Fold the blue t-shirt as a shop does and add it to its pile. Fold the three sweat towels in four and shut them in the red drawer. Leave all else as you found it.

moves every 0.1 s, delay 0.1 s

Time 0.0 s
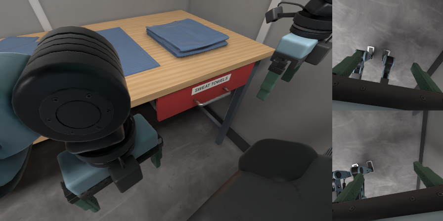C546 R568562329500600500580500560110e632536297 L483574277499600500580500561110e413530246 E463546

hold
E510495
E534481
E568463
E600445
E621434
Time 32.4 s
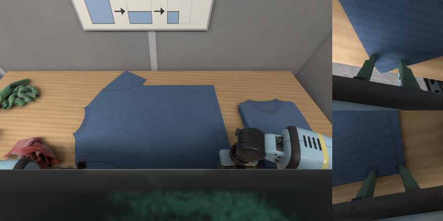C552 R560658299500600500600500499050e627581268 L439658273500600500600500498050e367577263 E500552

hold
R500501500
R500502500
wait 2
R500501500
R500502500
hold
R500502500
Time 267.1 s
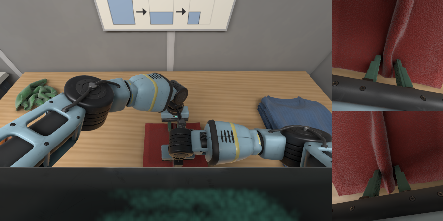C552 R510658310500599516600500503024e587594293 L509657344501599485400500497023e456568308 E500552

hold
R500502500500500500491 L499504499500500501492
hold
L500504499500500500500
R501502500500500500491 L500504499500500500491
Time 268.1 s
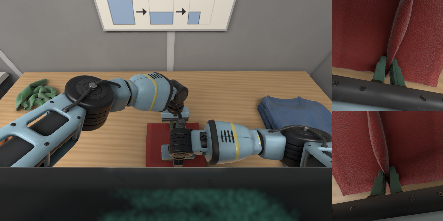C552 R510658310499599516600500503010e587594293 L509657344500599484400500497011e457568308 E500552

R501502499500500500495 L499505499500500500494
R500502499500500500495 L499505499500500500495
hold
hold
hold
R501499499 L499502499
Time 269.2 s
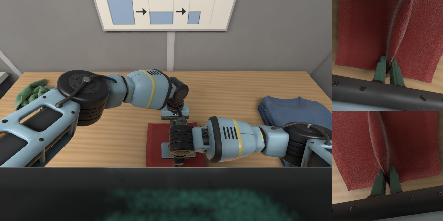C552 R510650310499599516600500503010e588591295 L509650343501599485400500496010e453563310 E500552

R500472499 L500472500
R501469499 L500469500e493477505
R501467499 L500467500e494476504
R501467499 L499467501e494477503
R500468499 L500467501e494479503
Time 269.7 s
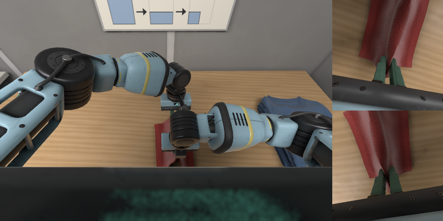C552 R511634310499599517600500503010e588584299 L509634344501599485400500497010e449552313 E500552

R501469499499499500500 L500468500e494481502
R504473500500496499500 L500472500500497500500e493483502
R508478503500493499500 L500478501500493499500e493485501
R513487504500489498500 L500487500500488498500
R516491507501485498500 L501491500501485498500
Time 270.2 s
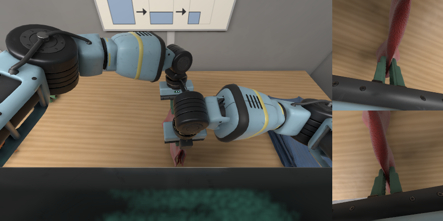C552 R514621311499599517599499513010e591577301 L509621344503599485401501487010e445543313 E500552

R518495507501483498500 L501495499500483498500
R519496508501482498500 L501495499500482498500
R519496508501482497500 L501495500501482497500
R519496507501482497500 L501495500501482497500e491491500
R519495507501482497500 L500496500501483498500
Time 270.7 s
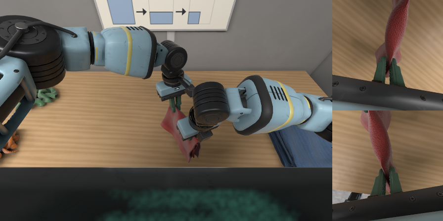C552 R524618315498598518590494544010e602571298 L510618343512599489410506456010e439539314 E500552

R519495507501483498500 L500495500501483498500
R518496508501483498500 L501496500501483498500
R518496509502482498500e518487492 L501496500501482498500
R517496509502482497500 L503497499501482498500
R517496510502483498500 L504497498502483498500
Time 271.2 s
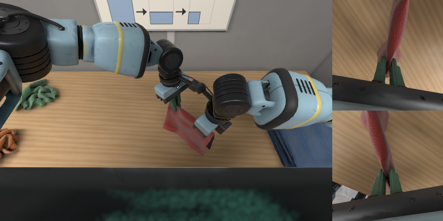C552 R535615320496598519569489572010e612565294 L511615343518598497431511428010e436535313 E500552

R517498512503483498500 L506497496503483498500e501487498
R516498514503483498500 L507498496503483498500e504485498
R515498514503482498500 L508498496503483498500
R514499514504482499500 L508499495503483499500
R515498514504483499500 L508498495503482499500
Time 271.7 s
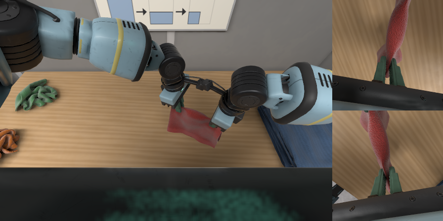C552 R543614326492597523545483588010e620561288 L514614341520598508454517413009e438528312 E500552

R515498513504483498500 L507498496503482499500
R514498513504483498500 L507498496503483498500
R514498514503482499500 L507498496503483498500e514485495
R515498514503482499500 L507498495503483499500
R515498513504483498500 L507498496503483499500
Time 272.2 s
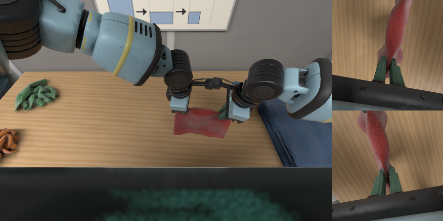C552 R551613334486596525515477596010e626558282 L518613339518596520484523404009e444521310 E500552

R512499510503487498500 L506499496502486499500
R508499508502490499500 L503499498502490499500
R504500505501494499500 L501499499501494500500
hold
hold
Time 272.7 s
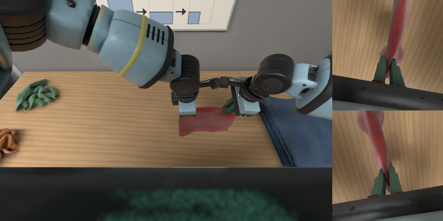C552 R555613338484595526500474597010e628558280 L520613337516595525500526403009e449518309 E500552

hold
hold
hold
hold
hold
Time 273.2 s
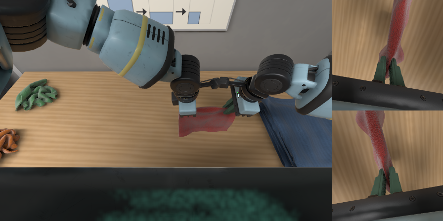C552 R555613337484595526501474597010e628558280 L520613337516595525500526403009e449519309 E500552

hold
R500503513507500500500 L499504514507500500500
R500506527513500500500 L499507528513500500500e504508502
R501508533516500500500 L500508533515499500500e503515504
R501507535516500500500 L500508534516499500500e500520506
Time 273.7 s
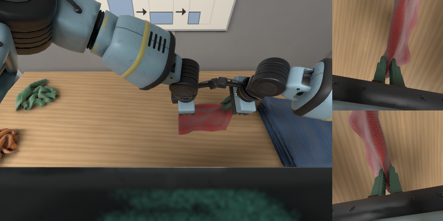C552 R555615346484591539501460592010e627560281 L520615347516591538500539408009e450522310 E500552

R500507534517500500500 L500507534517500500500e497525507
R500507531516500500500 L499507531516500500500e498524506
R500503520511500500500 L499503520511500500500
L500501507
hold
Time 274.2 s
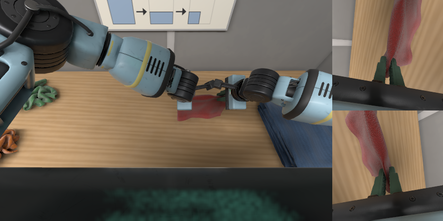C552 R555618358484581557500443582010e625564281 L520618358516581556500557418009e449530311 E500552

hold
hold
hold
hold
hold
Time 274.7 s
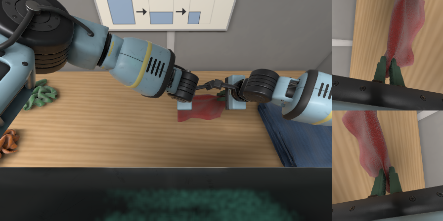C552 R555618358484581557500442582010e625564281 L520618358516581556500557418009e449530311 E500552

hold
hold
hold
hold
hold
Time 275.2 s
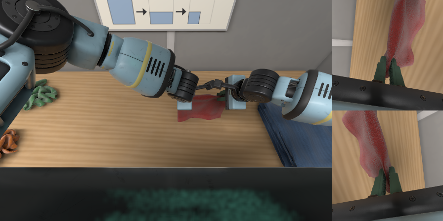C552 R555618358484581557500442582010e625564282 L520618358516581556500557418009e449530312 E500552

hold
hold
hold
hold
hold
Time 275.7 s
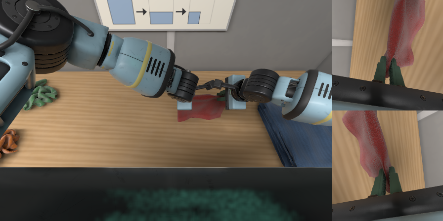C552 R555618358484581557500442582010e625564282 L520618358516581556500557418009e449530312 E500552

hold
hold
hold
hold
hold
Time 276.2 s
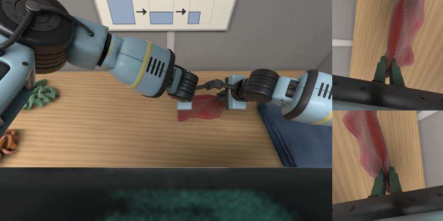C552 R555618358484581557500442582010e625564282 L520618358516581556500557418009e449530312 E500552

hold
hold
hold
hold
hold
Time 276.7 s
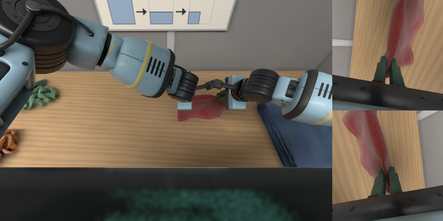C552 R555618358484581557500442582010e625564282 L520618358516581556500557418009e449530312 E500552

hold
hold
hold
hold
hold
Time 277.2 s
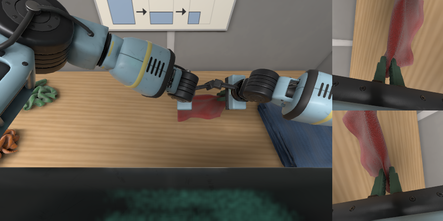C552 R555618358484581557500442582010e625564282 L520618358516581556500557418009e449530312 E500552

hold
hold
B497500500
B489499500
B479497500
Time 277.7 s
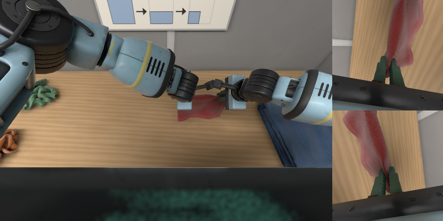C552 R555618358484581556500443582010e625564281 L520618358516581556500557418009e450530311 E500552

B469496500
B461496501
B453495501
B446494501
B440493500
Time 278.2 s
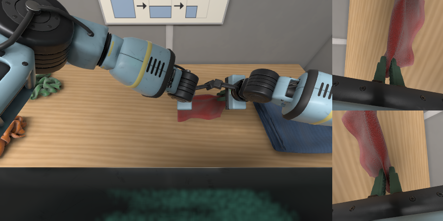C552 R555618358484581557500443582010e625564281 L520618358516581556500557418009e450530311 E500552

B437493500
B434493501
B432492501
B432492501
B434492500
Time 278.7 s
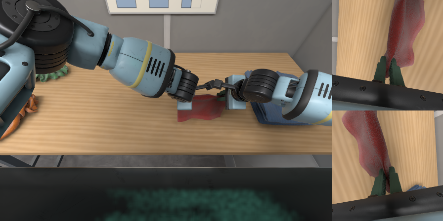C552 R555618358484581557500443582010e625564281 L520618358516581556500557418009e450530311 E500552

B437493500
B440493501
B446494501
L499500501 B453495501
B461496500
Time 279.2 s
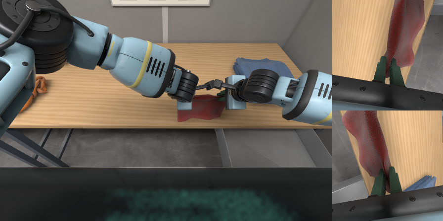C552 R555618359484581557500442582010e625564282 L520617359516581557500557418009e449530312 E500552

B469497500
B478497500
B488498500
hold
B501497500
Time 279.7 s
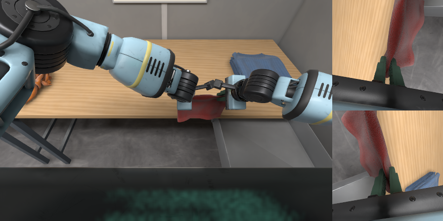C552 R555618359484581557500442582010e625564282 L520617359516581557500557418009e449530312 E500552

B501493500
B500488500
B499483500
B498480500
B498477500
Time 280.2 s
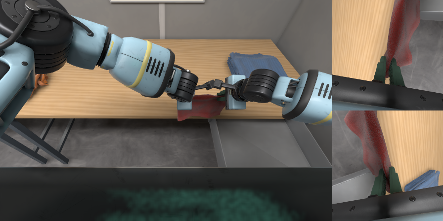C552 R555618358484581557500442582010e625564282 L520617359516581556500557418009e449530312 E500552

B499473500
B499470500
B499468500
B499466500
B499464500
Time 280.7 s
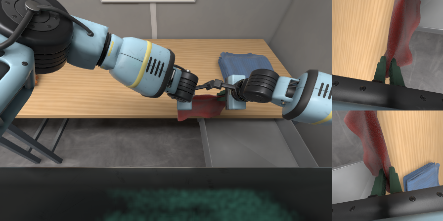C552 R555618358484581557500442582010e625564282 L520617358516581556500557418009e449530312 E500552

B499463500
B499462500
B499462500
B498462500
B498463500
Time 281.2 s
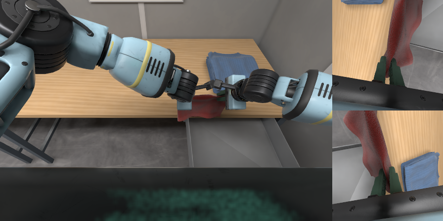C552 R555618358484581557500442582010e625564281 L520618358516581556500557418009e449530311 E500552

B499464500
B499466500
B499468500
B499471500
B499474500
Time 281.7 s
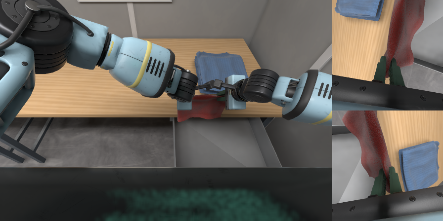C552 R555618358484581557500442582010e623564282 L520618358516581556500557418009e448530312 E500552

B499477500
B500480500
B500484500
B500488500
B499492500
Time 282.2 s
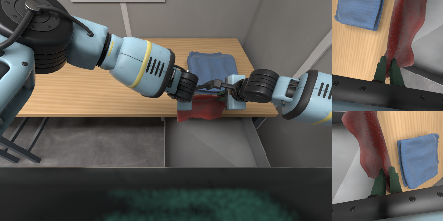C552 R554618358484581557500443582010e625564281 L520618358516581556500557418009e449530311 E500552

hold
hold
hold
hold
hold
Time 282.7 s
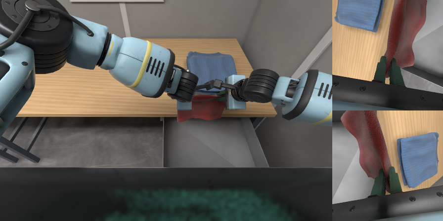C552 R555618358484581557500442582010e625564281 L520618358516581556500557418009e450530311 E500552

hold
hold
hold
R500500500
L500500500
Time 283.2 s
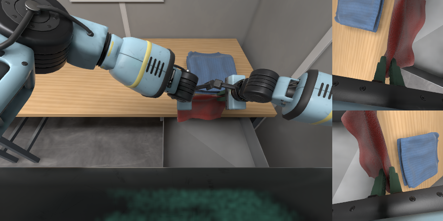C552 R555618358484581557500442582010e625564282 L520618358516581556500557418009e449530312 E500552

hold
hold
hold
hold
hold
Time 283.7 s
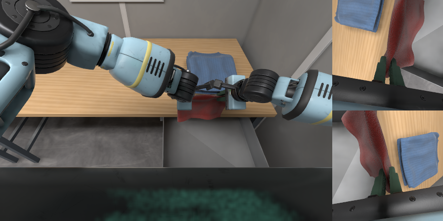C552 R555618358484581557500442582010e625564282 L520618358516581556500557418009e449530312 E500552

hold
hold
hold
hold
hold
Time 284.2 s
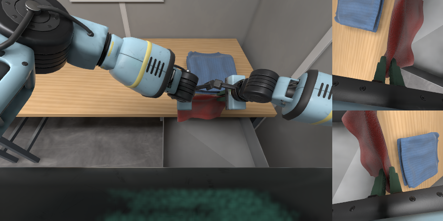C552 R555618358484581557500442582010e625564282 L520618358516581556500557418009e449530312 E500552

hold
hold
hold
hold
hold
